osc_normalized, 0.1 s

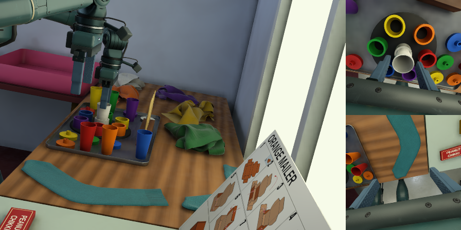R 407 -229 1033, 0 0 -100, 0 -100 0, 110. L 407 205 876, -1 0 -100, 1 -100 0, 55. Base. Camera 610 -1281 1292, 2 96 -27, 98 3 18

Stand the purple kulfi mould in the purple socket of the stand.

[0.000, 0.000, 0.000, 0.000, 0.000, 0.000, -1.00, 0.016, 0.022, 0.095, 0.000, 0.000, 0.000, 0.00, 0.000, 0.000, 0.000]
